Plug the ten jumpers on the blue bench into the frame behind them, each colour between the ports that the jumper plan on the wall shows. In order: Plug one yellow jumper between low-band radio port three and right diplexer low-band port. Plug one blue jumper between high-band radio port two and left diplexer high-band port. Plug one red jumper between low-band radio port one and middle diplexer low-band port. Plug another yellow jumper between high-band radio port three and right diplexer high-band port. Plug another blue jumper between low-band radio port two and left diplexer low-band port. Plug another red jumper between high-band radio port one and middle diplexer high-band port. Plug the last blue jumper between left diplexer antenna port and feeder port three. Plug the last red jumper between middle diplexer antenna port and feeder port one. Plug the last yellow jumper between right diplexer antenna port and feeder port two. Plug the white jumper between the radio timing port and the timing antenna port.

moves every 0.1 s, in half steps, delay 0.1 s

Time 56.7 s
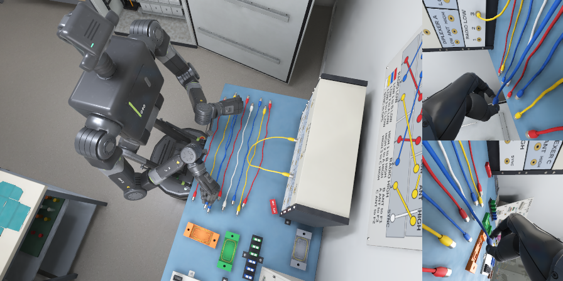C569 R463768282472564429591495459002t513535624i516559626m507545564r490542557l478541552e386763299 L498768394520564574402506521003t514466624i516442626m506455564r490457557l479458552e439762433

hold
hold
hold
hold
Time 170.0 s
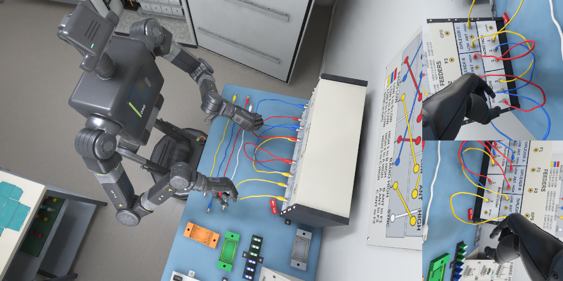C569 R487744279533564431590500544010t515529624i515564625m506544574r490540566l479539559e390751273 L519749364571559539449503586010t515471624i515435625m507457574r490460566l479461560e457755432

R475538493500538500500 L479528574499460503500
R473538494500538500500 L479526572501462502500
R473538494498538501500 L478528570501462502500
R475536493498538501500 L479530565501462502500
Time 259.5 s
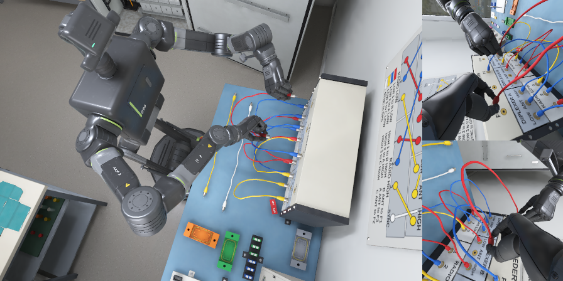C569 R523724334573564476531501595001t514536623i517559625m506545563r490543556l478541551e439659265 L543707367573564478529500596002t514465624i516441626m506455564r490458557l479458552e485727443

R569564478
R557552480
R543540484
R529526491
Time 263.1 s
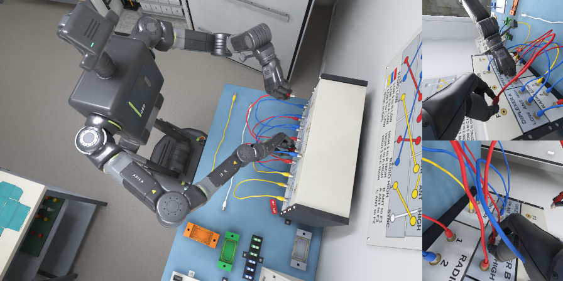C569 R549743326585544470533500594000t512538623i517558625m506545563r490543556l478541551e446695268 L543707367573564478529500596002t513465624i516441626m506455564r490458557l479458552e485727443

hold
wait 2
R513496489t504517494i502483493
R508496493t500499500i500499500 L504502499
R503498497i500501500 L513510496500498500500
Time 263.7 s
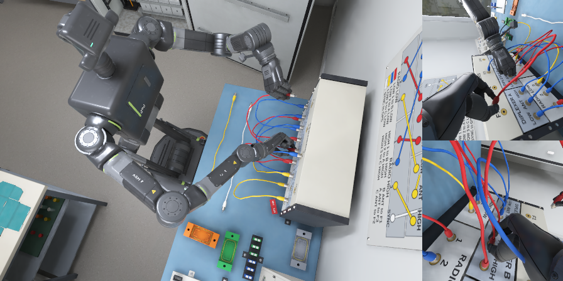C569 R549743326585544470533500594000t512538623i518558625m506545563r490543556l478541551e446695268 L543707367573564478529500596002t513465624i516441626m506455564r490458557l479458552e485727443

R498498501t500499500i500501500 L524520490500496500500
R494496502t500499500i500501500 L533530485
R491492505503500501500t500498500i499502500 L538536486
R482482508504498505500t501493500i498505499m500499504r500498503l501498502 L532530490
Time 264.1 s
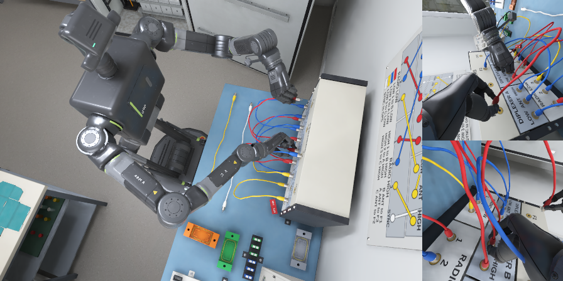C569 R549743326584544469534500594004t512534623i517562625m506545563r490543556l478541551e446695268 L550713365573565479527500596002t513465624i516441626m506455564r490458557l479458552e485729441

R470472512503498510500t502494501i498506500m500499506r500499503l501497503 L525522492
R452456515504498513500t503496501i499503500m500498507r500498506l501499505e496426489 L513512496
R439444519505498515500t502498501m500500504r500499504l501500504
R429434520505498515500m500501504 L498498501
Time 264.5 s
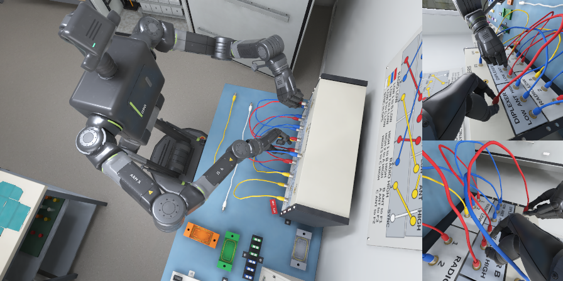C569 R542736328582550472533500595011t514529624i516567625m506543570r490541561l478539555e445687266 L554717364573564479527500596002t513465624i516441626m506455564r490458557l479458552e485729440

R421430523505498515500m500500502r500500502l500500502 L498498501
R419428523505498515500m500500502r500500502
R420430519505498515500i499499500m500500502r500500502l500500502
R427450500504506513500m500500502r500500502
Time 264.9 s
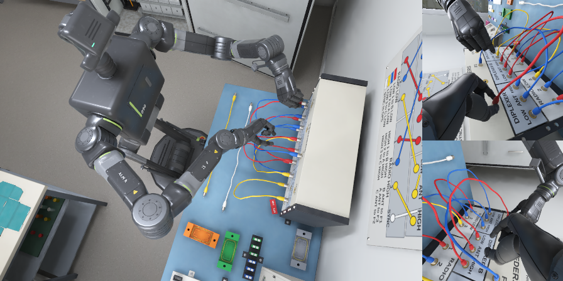C569 R526723333576560475531500595012t514528624i516566625m506544572r490541564l478539558e440669262 L554717364574564479527500596002t513465624i516441626m506455564r490458557l479458552e484729440

R432476477503516510500e461470477
R439506448502526506500r500499501e461504468 L497498499
R444524428501534502500e458526461
R447536418500538500500e458534459
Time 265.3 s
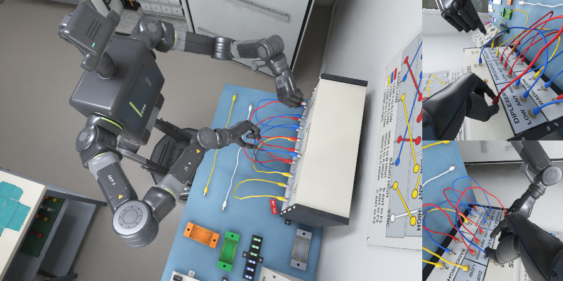C569 R512720326569565467544500590012t514528624i515566625m506543574r490540566l478539559e432662257 L554717364574564479527500596002t513465624i516441626m506455564r490458557l479458552e485729440

R449538418500538500500
R449536418500538500500 Lt502493498
R449536418498538501500
R449536418498538501500
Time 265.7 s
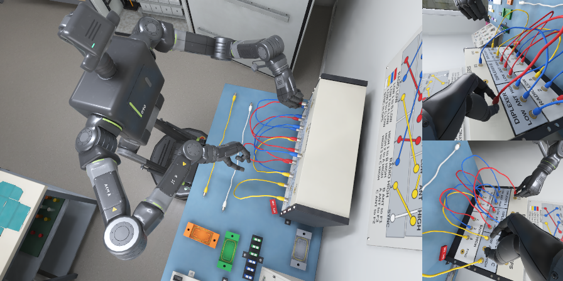C569 R500729305555565448569500572012t514528624i515566625m506543574r490540566l478539559e420672248 L554717363574564479527500596002t514465624i516441626m506455564r490458557l479458552e485729440

R449538418498538501500e460526479
R449538418500538500500e459522482
R451536417500538500500
R451536417498538501500
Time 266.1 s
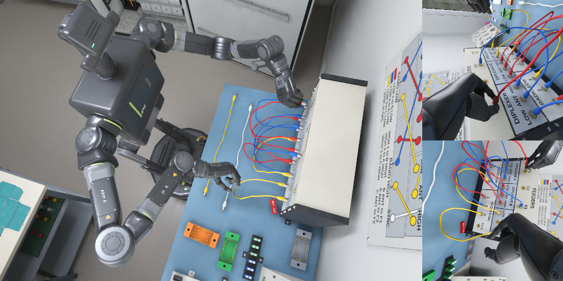C569 R489737287539565435586500551012t514528624i515566625m506543574r490540566l478539559e410678243 L554717363574564479527500596002t514465624i516441626m506455564r490458557l479458552e485729440

R450536415498540501500
R451536417500538500500
R452534421500536500500e460518492
R461528437498528501500e473508496
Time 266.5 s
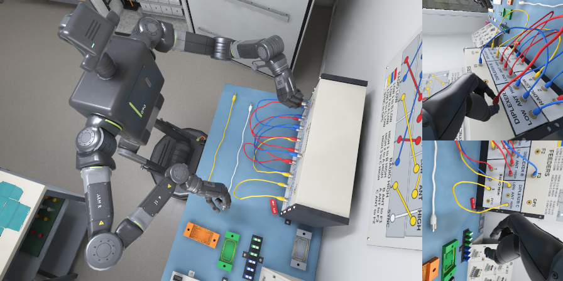C569 R478745269520565426597500526012t514528624i515566625m506543574r490540566l478539559e400683240 L554717363574564479527500596002t514465624i516441626m506455564r490458557l479458552e485729440

R474516458498520501500
R488506481500510500500
R494502495500504500500
hold
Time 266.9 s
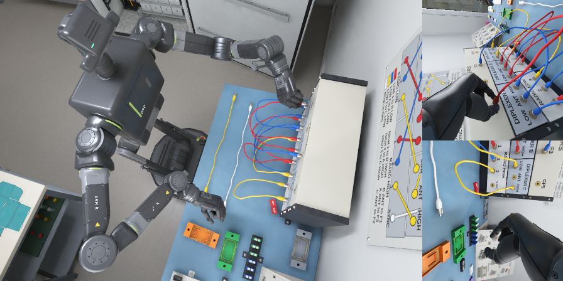C569 R474748263513565425599500517012t514528624i515566625m506543574r490540566l478539559e398684240 L554717363574564479527500596002t514465624i516441626m506455564r490458557l479458552e485729440

hold
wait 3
R499496504 L499498504
hold
hold
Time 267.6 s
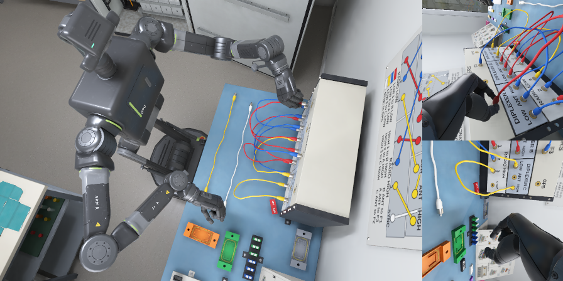C569 R474748263513564425599500517012t514528624i515566625m506543574r490540566l478539559e398684240 L554717363574564479527500596002t514465624i516441626m506455564r490458557l479458552e485729440

hold
hold
Re492520501
Re480536498
Re477544499
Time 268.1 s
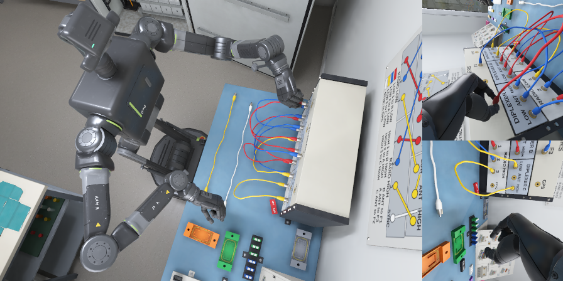C569 R474748264513564425599500517012t514528624i515566625m506543574r490540566l478539559e398685240 L554717364574564479527500596002t514465624i516441626m506455564r490458557l479458552e485729440

Re479540500
Re482538502
Re485538505
Re485536505
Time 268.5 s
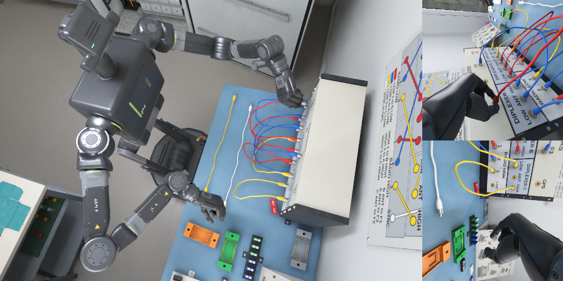C569 R474748263513565425599500517012t514528624i515566625m506543574r490540566l478539559e392696240 L554717364574564479527500596002t514465624i516441626m506455564r490458557l479458552e485729440

Re483538505
Re483540507
Re484540509
Re487538511
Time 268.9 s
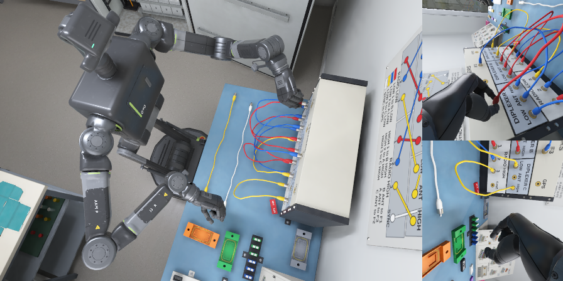C569 R474748263513565425599500517012t514528624i515566625m506543574r490540566l478539559e389704241 L554717363574564479527500596002t514465624i516441626m506455564r490458557l479458552e485729440

Re487538511
Re485544513
Re485548517
R499498503e485550519 Lt500493498i501507498
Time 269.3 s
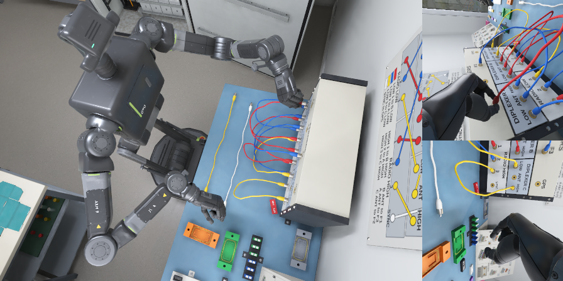C569 R474748263513565425599500517012t514528624i515566625m506543574r490540566l478539559e386713244 L554717364574564479527500596002t514465624i516441626m506455564r490458557l479458552e485729440

Re484552522
Re485556526
Re485558532
Re485564538
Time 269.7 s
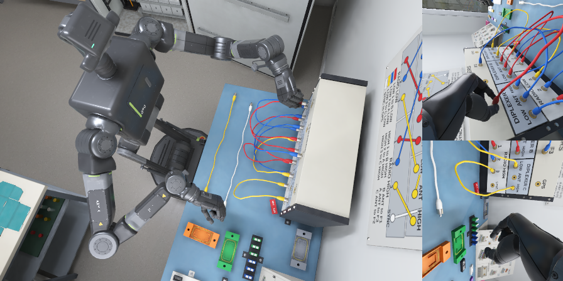C569 R474748263513565425599500517012t514528624i515566625m506543574r490540566l478539559e383721247 L554717364574564479527500596002t513465624i516441626m506455564r490458557l479458552e485729440

Re487566544
Re488570550
Re491570557
Re496572566
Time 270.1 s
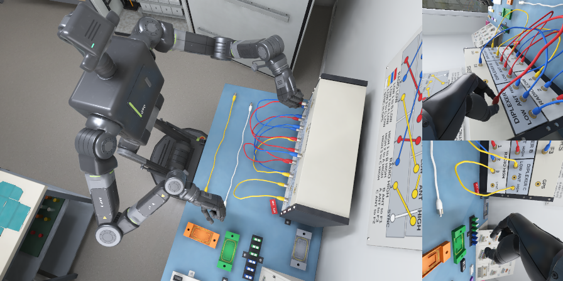C569 R474748263513565425599500517012t514528624i515566625m506543574r490540566l478539559e380734256 L554717364574564479527500596002t513465624i516441626m506455564r490458557l479458552e485729440

Re498570574
Re503568581
Re508562584
Re507542561
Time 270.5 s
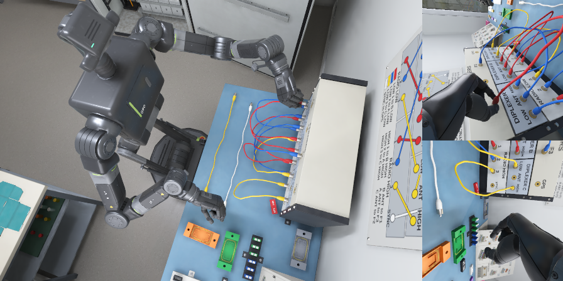C569 R474748263513565425599500517012t514528624i515566625m506543574r490540566l478539559e380749271 L554717364574564479527500596002t513465624i516441626m506455564r490458557l479458552e485729440

hold
hold
hold
L506498498502498506500
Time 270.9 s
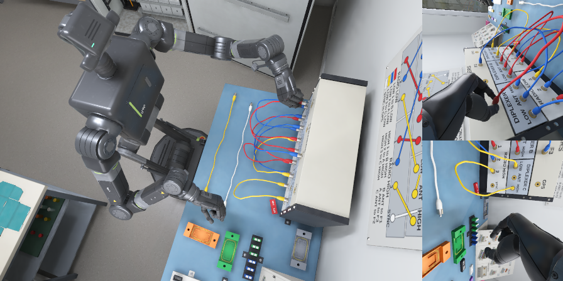C569 R474748264513564425599500517012t514528624i515566625m506543574r490540566l478539559e380754279 L554717364574564479527500596002t513465624i516441626m506455564r490458557l479458552e485729440

R498498501 L511496496504496513500
L515494495504498511500
L513496496
L510498497499500496500
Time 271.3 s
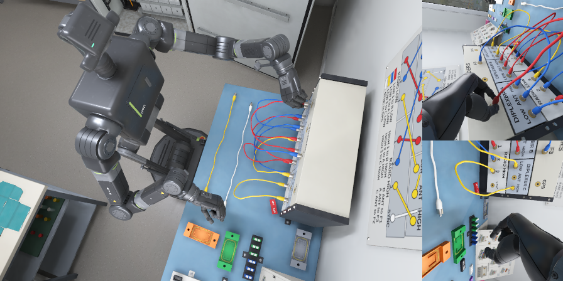C569 R474748263513564425599500517012t514528624i515566625m506543574r490540566l478539559e380754279 L557717363569570481526500597002t513465624i516441626m506455564r490458557l479458552e487725437

L506498500496498487500
L503500501492498473500t501492498i501508498
L503502503489498466500t500491497i501509497r500499499
L503502503489500466500t500489496i501511496m500500499
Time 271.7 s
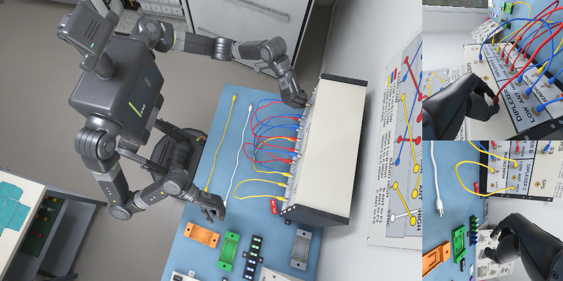C569 R474748264513564425599500517012t514528624i515566625m506543574r490540566l478539559e380754279 L558717362579557479525501597002t514465624i516441626m506455564r490458557l479458552e484731439

L503500503490500469500t501488496i502512496l500500499
L505498503493498479500t500486495i502513495e478524505
Lt501484495i503515495
L504496501r500500499
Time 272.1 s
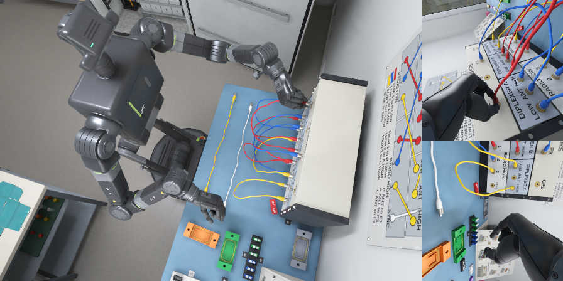C569 R474748264513564425599500517012t514528624i515566625m506543574r490540566l478539559e380754279 L558716362586545477525502597001t514465624i516442625m506455563r490457556l478458551e479735441

Li502514495
Lt501481493i502518493
L509498501t503471487i504528486m500500501r500500501l500500501
L515498500t504466483i506533482
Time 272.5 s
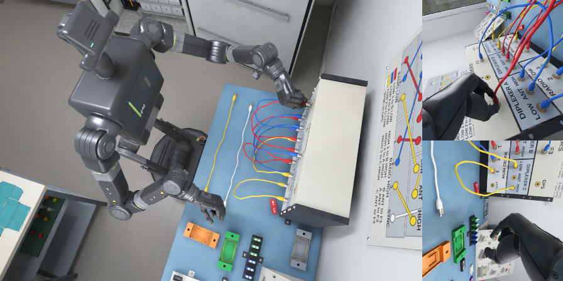C569 R474748264513564425599500517012t514528624i515566625m506543574r490540566l478539559e380754279 L558717362587544477525502597000t514464624i517442625m506455563r490457556l478459551e479736441

L518498498t504466483m500499500r499500500
L523498499l500500499
L527498500m500500499r500500499
L529500499
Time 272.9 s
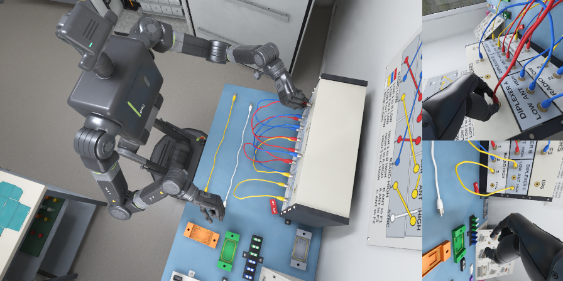C569 R473747264513564425599500517012t514528624i515566625m506543574r490540566l478539559e380754279 L559716362586545477525502597000t514463624i516442625m506455563r489457556l478458551e480735441

hold
Lt505467483
hold
hold
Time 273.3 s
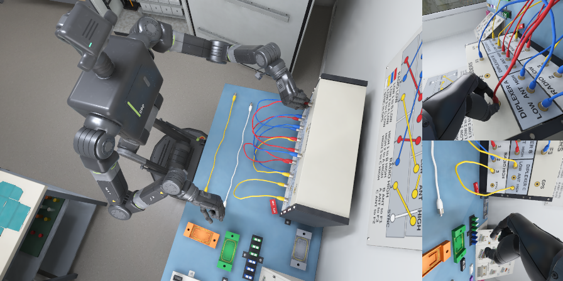C569 R474747264513564425599500517012t514528624i515566625m506543574r490540566l478539559e380754279 L560716362586545476526502597000t515463624i516442625m506455563r490457556l478459551e481734440

L515500502t503474489i504526488
L509500501t501491497i501509497
L503498503t500501500i499500500
L497498503t500501500i499499500
L495496504t500501500i500498500
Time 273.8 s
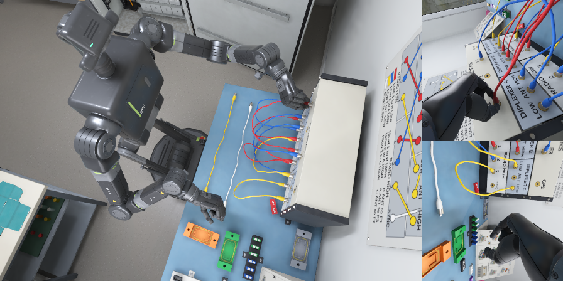C569 R474748263513564425599500517012t514528624i515566625m506543574r490540566l478539559e380754279 L560716362587544477525502597003t515466624i516440625m506455563r490457556l478459551e480735440

L491494505501500502500t500501500i500498500
L480480509502502508500t500506500i500495500m500500502r500501501l500501501
L466468513504502511500t500504500i499497500r500502503
L451462518505500515500t500503500m500503504r500502506l501502505
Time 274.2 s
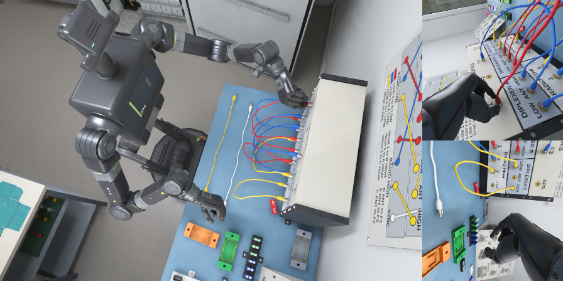C569 R474748263513564425599500517012t514528624i515566625m506543574r490540566l478539559e380754279 L557714363585547477526501597009t515469624i516436626m506455564r490458557l478459551e481734441

L443468524505496517500m500501506l501501504
L445494532504484513500m500500504e490508514
R499498503t501501500 L455526535501472508500m500500503r500500502l501500502
R501502510500504500500t501506499i501496499 L457548537499464504500m500500502r500500502
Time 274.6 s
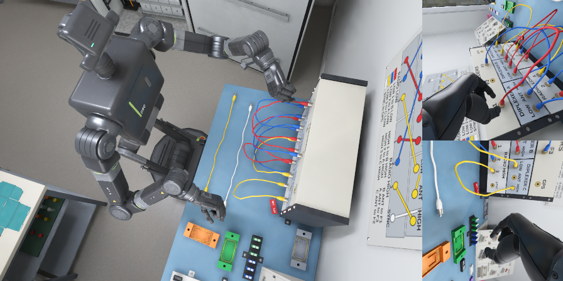C569 R474748264513564425599500517012t515528624i515566625m506543574r490540566l478539559e380754279 L545712370581557487515501599010t515471624i515435626m506457569r490460562l478461556e479735445

R505508523500510500500t500501500i500499500 L460554540499460503500m500500502r500500502l500500502
R513520548500520500500t501505499i501496499 L462556539499460503500m500500502r500500502l500500502
R519530574500530500500t500498500i500501500 L464558539499460503500m500500502r500500502
R522536590500536500500 L464558539498460501500m500500502l500500502
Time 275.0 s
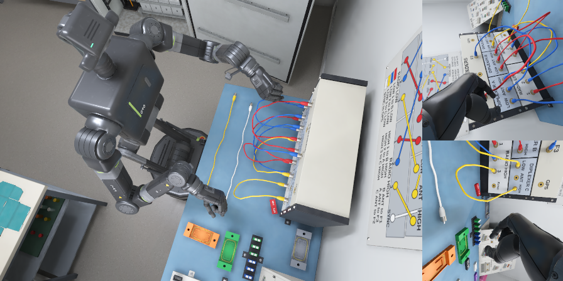C569 R476752272502565424600500503006t515532624i516563624m506543574r490540566l478539559e388759289 L537724379581558510486502599009t515471624i515435626m507457572r490460565l478461558e468745448

R519538593500538500500i499502501 L465556541498460501500m500500502
R498542580498534501500 L465556541501460502500m500499502
R472546565498530501500 L464556539501458502500
R441552546500522500500 L461556537500458500500
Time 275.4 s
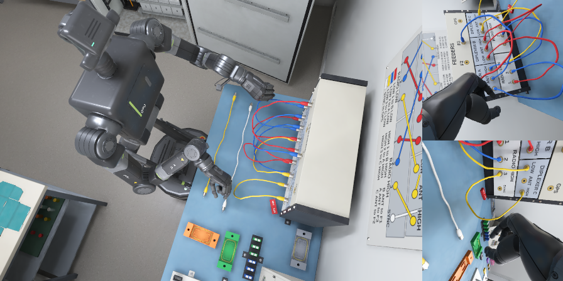C569 R477760288485564425598500481010t515529624i515565625m506544574r490540566l478539559e396763304 L531735387575559529462503592010t515471624i515435626m507457574r490460566l478461559e458751448

R422554531500516500500 L463554537500460500500
R427550521500510500500 L463554537500460500500
R444542516500506500500e442502502 L465556536499460503500
R469526508 L468558537499460503500
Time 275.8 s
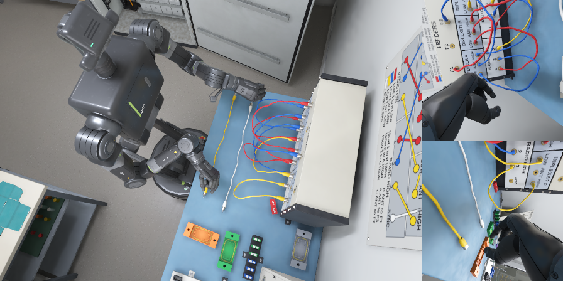C569 R462771295478564427596500471010t515529624i515565625m506544574r490540566l478539559e383765311 L523747396563560549437504577010t515471624i515435626m507456574r490460566l478461559e445758446

R486514502 L468558537501460502500
R496506501 L459554536501460502500
L450552533499460504500
L439550526497460505500e448510483
